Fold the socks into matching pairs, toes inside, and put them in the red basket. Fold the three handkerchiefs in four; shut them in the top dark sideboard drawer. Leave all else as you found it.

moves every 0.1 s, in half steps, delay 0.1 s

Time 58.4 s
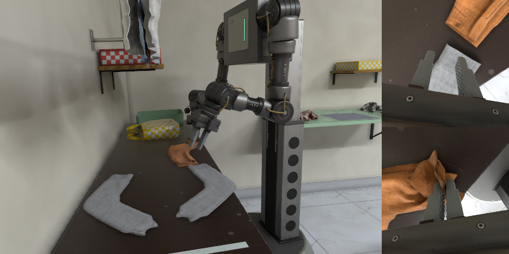C512 R503589575489599497561509579005e537546646 L502575490458591494571537560032e589547522

R486466477505494509500
R486464472504490511500
R487466470502488512500
R483470469502490512500
R483476469500490511500
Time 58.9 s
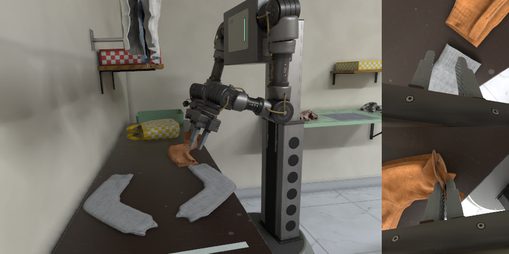C512 R500581569481598499555512583005e527543643 L502575490458591494571537560032e589547522

R482480466502488512500
R484486462502488512500
R482490462503486512500
R481494459503486514500
R481496459503486514500
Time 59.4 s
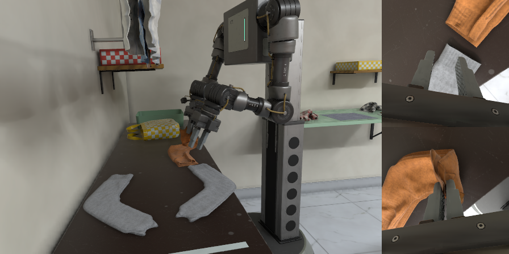C512 R495577560471596499545515588005e519540637 L502575490458591494571537560032e589547522

R481498459503486512500
R483498460502486510500
R484504461503486508500
R485510465505486504500
R486518466504486502500
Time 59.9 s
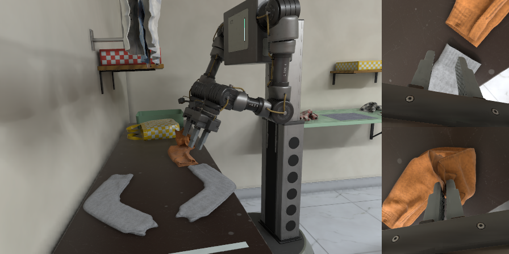C512 R490578549463593498532515594005e515537627 L502575490458591494571537560032e589547522

R486524466504488502500
R488528467504488502500
R488526467504488500500
R491526470504488500500
R494528469504488500500
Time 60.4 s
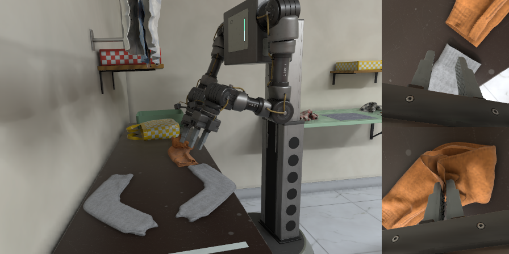C512 R487584541463593498522511597005e518537619 L502575490458591494571537560032e589547522

R493526475504490502500
R495520481502494501500
R498512490500496500500
hold
hold
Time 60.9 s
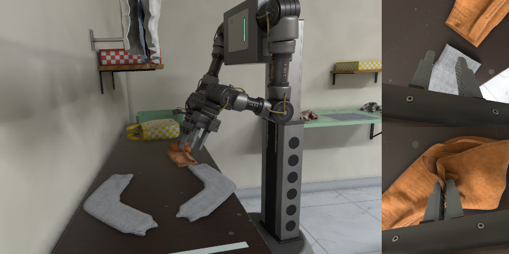C512 R486589537463593497517510598005e519536615 L502575490458591494571537560032e589547522

R500500500
hold
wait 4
R494500498502498501500
R492502494502496501500
R491504492502494501500
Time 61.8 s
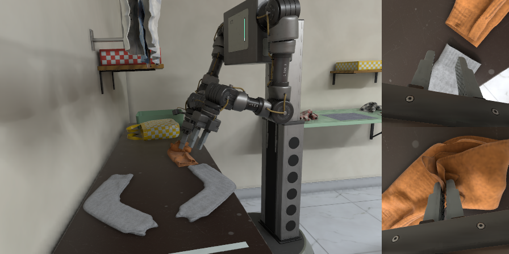C512 R486589537463593497516509598005e519536614 L502575490458591494571537560032e589547522

R491504492
R493502495
R496500498500498500500
hold
R500500500
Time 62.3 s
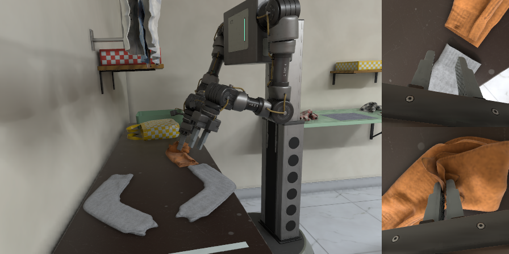C512 R484589535462593497513508599005e519535613 L502575490458591494571537560032e589547522

hold
hold
hold
hold
R500500500500500500525
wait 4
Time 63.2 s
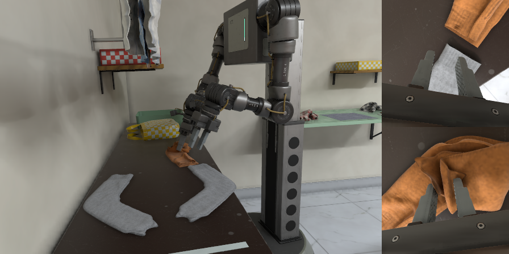C512 R484589535462593497513508599030e519535613 L502575490458591494571537560032e589547522

hold
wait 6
R502490501500502500500 L499498502503494499512
R502478501 L497498503506488496500
R502466501498504499500 L496498505509480493500
R502460501498506499500 L495500507514474493500
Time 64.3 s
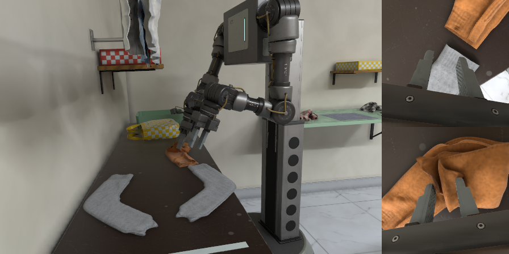C512 R485586535463593497514509599030e519535613 L501575490460592495567533566044e589547515

R501462507496508500500 L494502508514470493500
R503468514494508499500 L492502509513468495500
R503472529492508499500 L491504511512468497500
R501474538492508499500 L487504514512468497500
R499478548494508499500 L487506516512468497500
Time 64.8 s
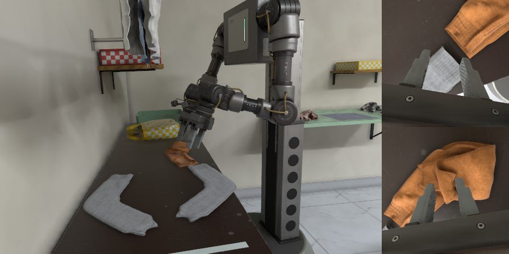C512 R485578539463593495520514597030e517536617 L499575492465594495550523583044e588547506

R499484552494508499500 L487508514512468497500
R496488555492508499500 L488508512512468497500
R494492554492508499500 L490508513513468495500
R494494554494508498500 L491510511513468495500
R493496556496510498500 L491512511514468493500e473496493
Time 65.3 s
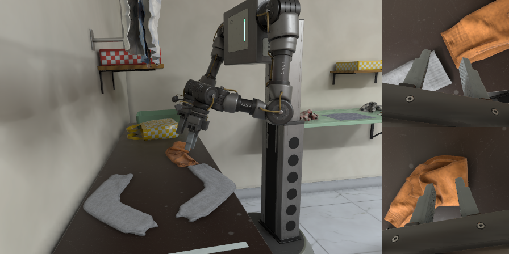C512 R484574553464593491528520594030e517539633 L496578496471595496523511597044e582546502

R492496560496510498500 L493514512514470493500e473496497
R490496563494510498500 L491514511514470493500
R488498567494510498500 L493518512514470493500
R488498569494510499500 L493518512512468492500
R487498571496510500500 L493520510512468492500
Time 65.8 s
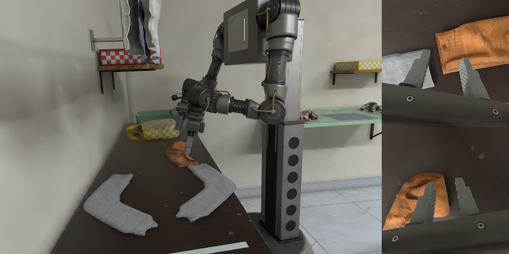C512 R482574569464593490536524590030e520540647 L494582499477597501496499600044e575545503

R487500571496508500500 L493522510511470494500
R486500562496506498500 L494518508511476496500
R490500548496506498500 L498512506508482497500
R495500526 L499506502503490497500
hold
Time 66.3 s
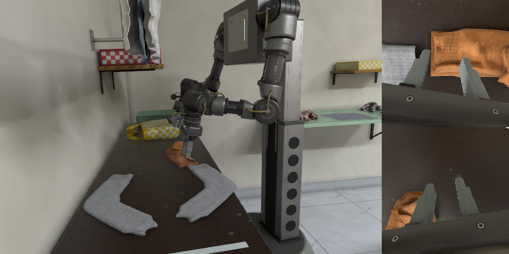C512 R479573583465593488541527587030e527542658 L493586501481598504477491597044e572545507

R500500500
hold
hold
L498508499
L496516498
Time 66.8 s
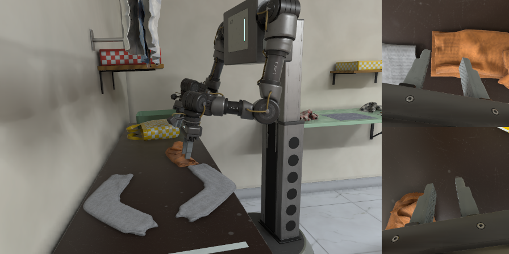C512 R479573583464593489541526587030e526541658 L493586500481598504477492597044e572545508

L496522498
L498520499
L499514497
hold
hold
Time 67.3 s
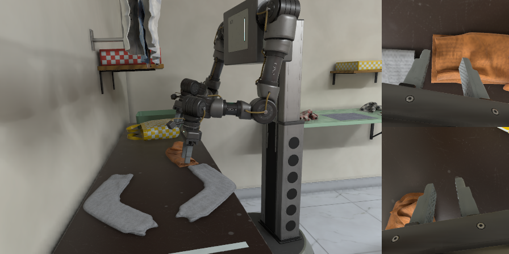C512 R479573583464593489541526587030e526541658 L492590500481598504477492597044e571545514

hold
L500502500
L500504500
L501508503
L502512501
L500514500
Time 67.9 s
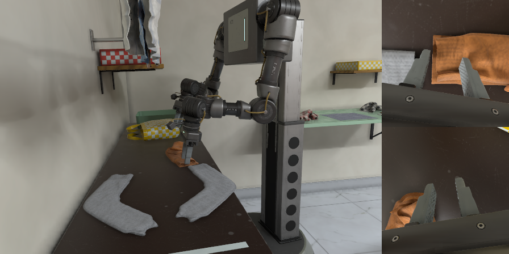C512 R479573583464593489541526587030e526541658 L492591500481598504477492597044e571545516

L500512500
L499510502
L501508498
hold
L500502500
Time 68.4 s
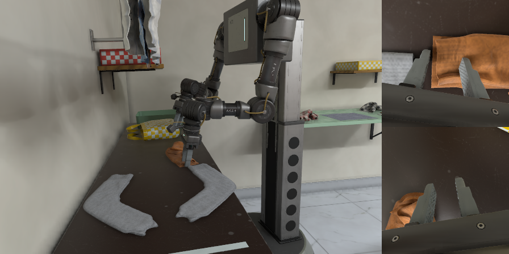C512 R479573583464593489541526587030e526541658 L492594500481598504477492597044e570545519

hold
hold
hold
L500504500
L500506500
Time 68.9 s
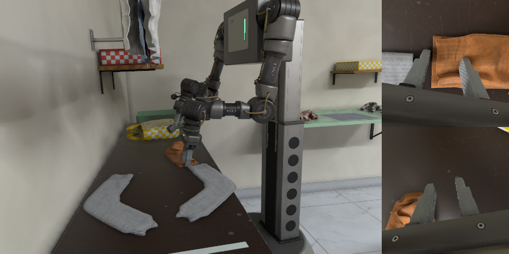C512 R479573583464593489541526587030e526541658 L492594500481598504477492597044e570545519

hold
hold
hold
L500506500502500501497
hold
hold
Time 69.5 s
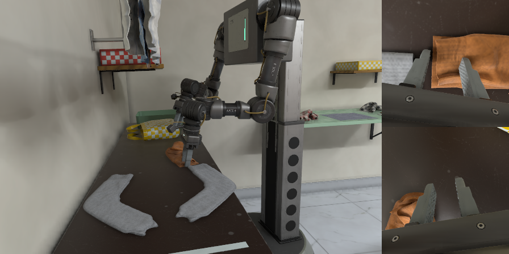C512 R479573583464593489541526587030e526541658 L492594500481598503477492597044e570545519

hold
L499506502503500499497
hold
L500506504503500499497
hold
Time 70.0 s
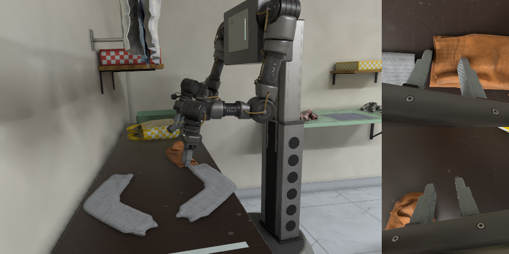C512 R479573583464593489541526587030e526541658 L492594499481598503477492597039e570545519

L499506506502500501497
hold
L498506506502500501497
hold
L498506504503502499497
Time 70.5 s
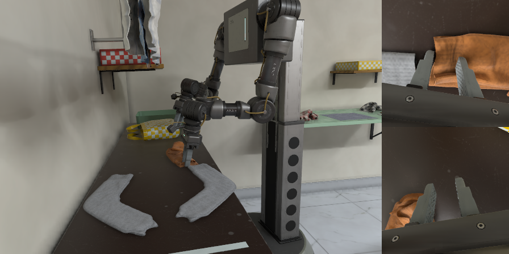C512 R479573583464593489541526587030e526541658 L492594499481598503476492597033e570545519

hold
L499506502500500500497
hold
L499506502500500500497
hold
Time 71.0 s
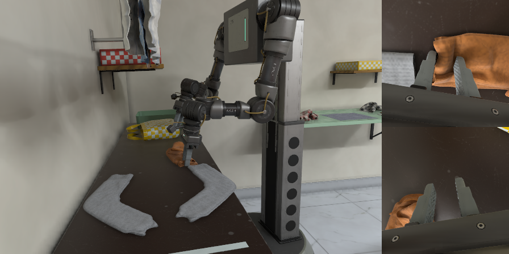C512 R479573583464593489541526587030e526541658 L492594500481598504477492597025e570545519

L500506500500500500497
hold
L501506498500500500497
hold
L501506498498500499497
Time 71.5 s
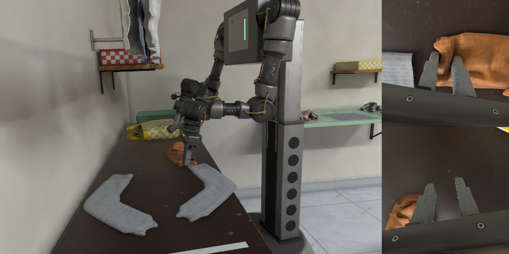C512 R479573583464593489541526587030e526541658 L492594500481598505477491597020e570545520

hold
L501506498498500499497
hold
L501506498500500500497
hold
